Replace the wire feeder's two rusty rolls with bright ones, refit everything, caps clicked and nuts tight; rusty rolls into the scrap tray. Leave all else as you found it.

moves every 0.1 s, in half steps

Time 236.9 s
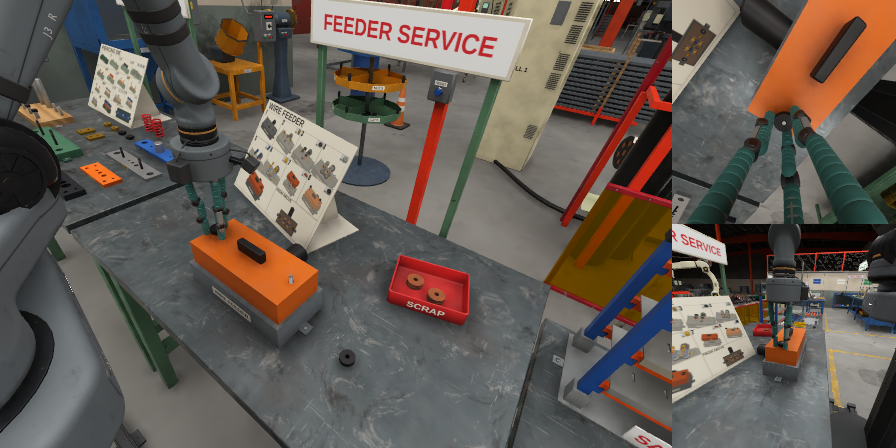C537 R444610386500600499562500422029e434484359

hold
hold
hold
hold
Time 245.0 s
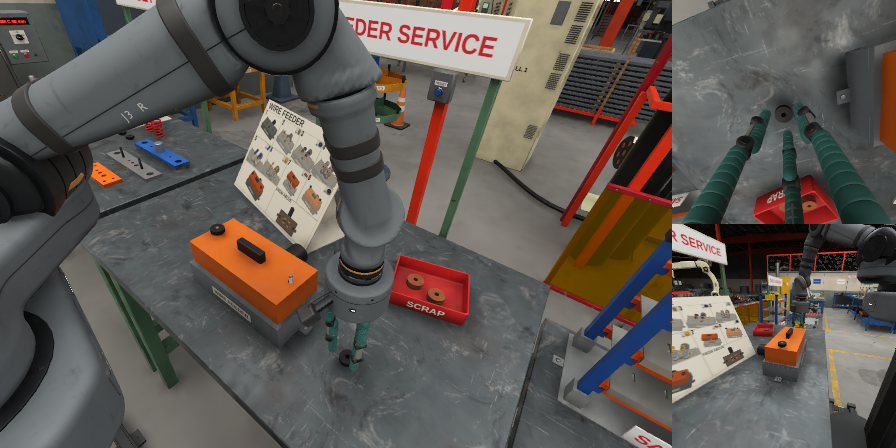C537 R514633333500600500402500520042e488505328

R502528499
R503530500
R503524500
R500514500
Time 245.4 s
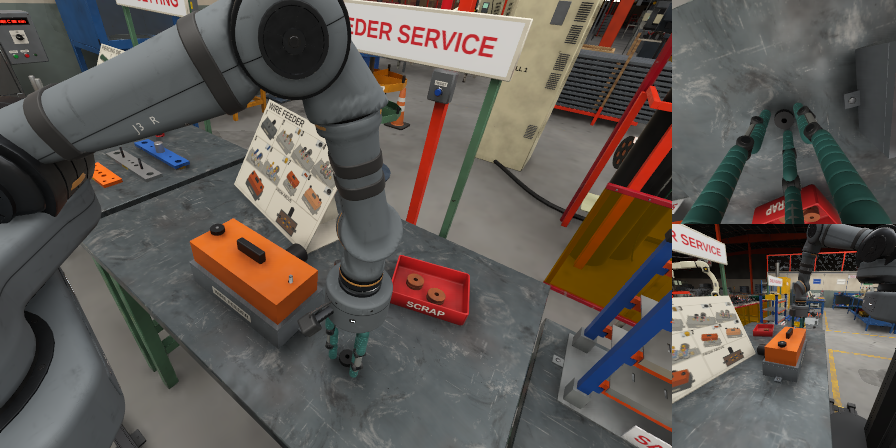C537 R515639333500600500402500520042e491510329

hold
hold
R500500500501500502478
hold
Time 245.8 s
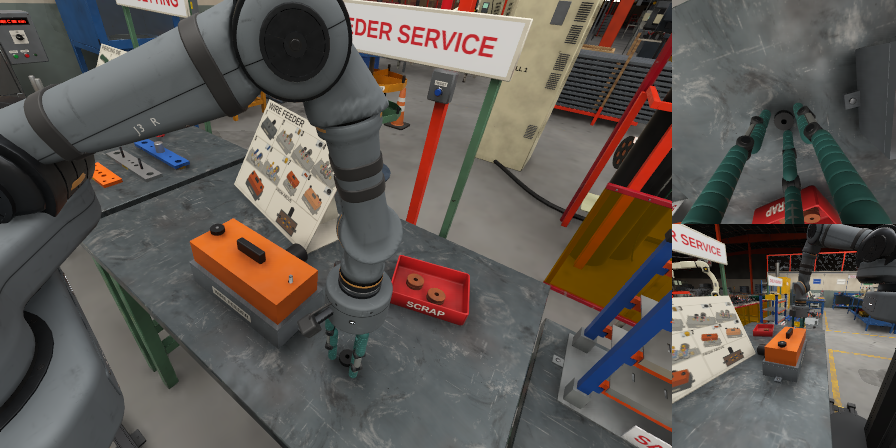C537 R515639333500600500402500521040e492510329

R500500500500500500500
hold
hold
hold
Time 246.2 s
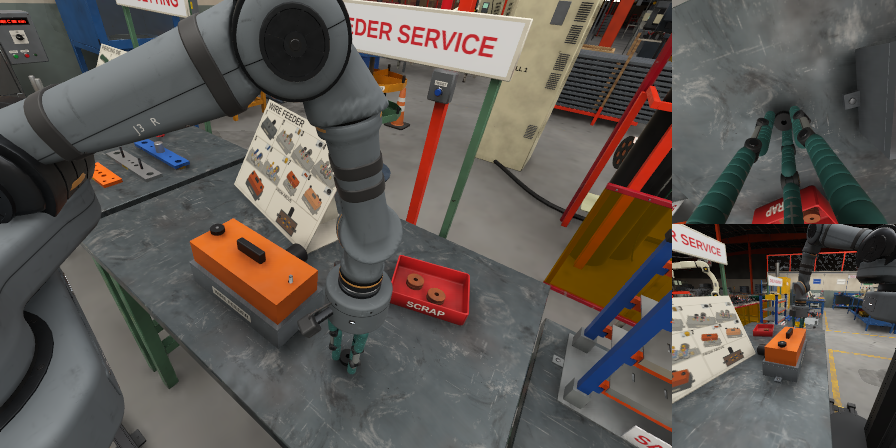C537 R515639333500600500402500521028e492510329

hold
hold
R500500500500500500490
hold
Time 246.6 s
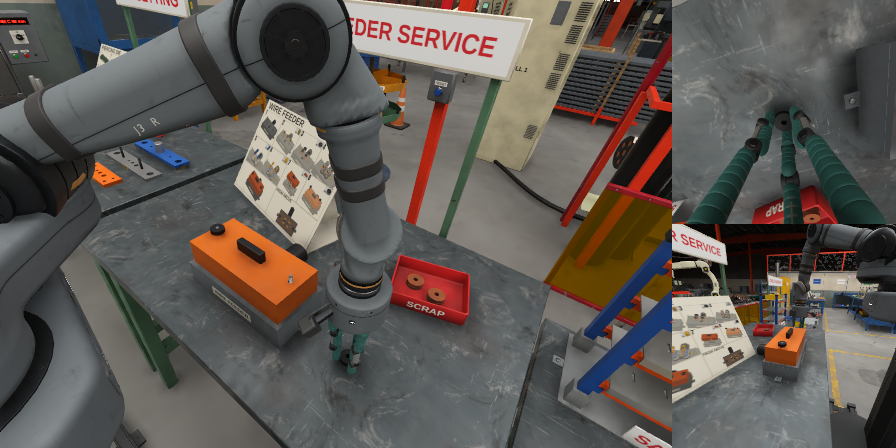C537 R515639333500600500402500521027e492510329

hold
hold
hold
R497482502500486500500
R494460505500470500500
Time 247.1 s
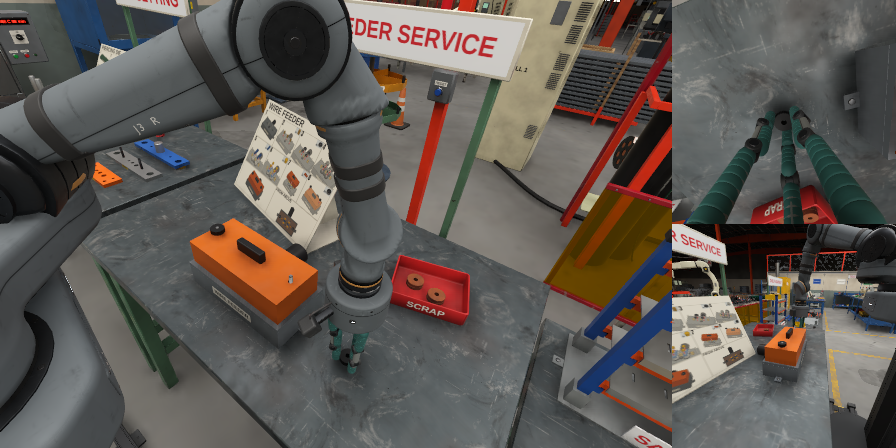C537 R515637333500600500401500516027e491509329

R479442516500452500500
R466432525498436501500
R458424534498426501500
R451422539498420501500
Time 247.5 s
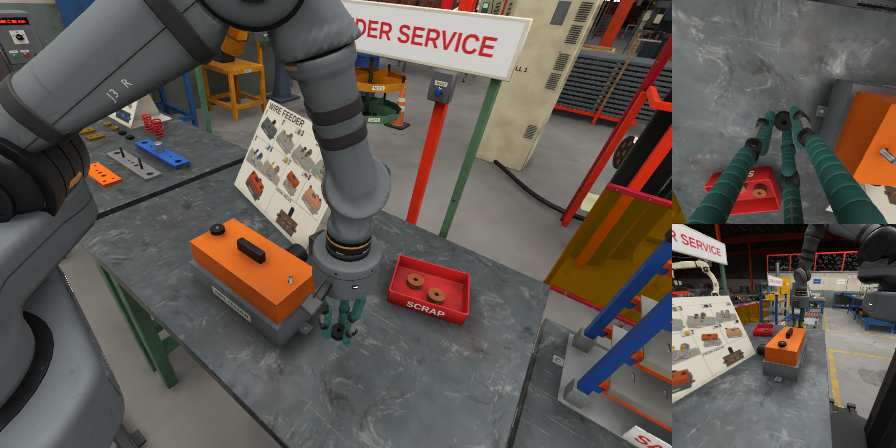C537 R510625337500600500402500479027e481496331

R448422541498418501500
R447422539500418503500e426446510
R443428545500418503500e423454510
R439440548500420503500
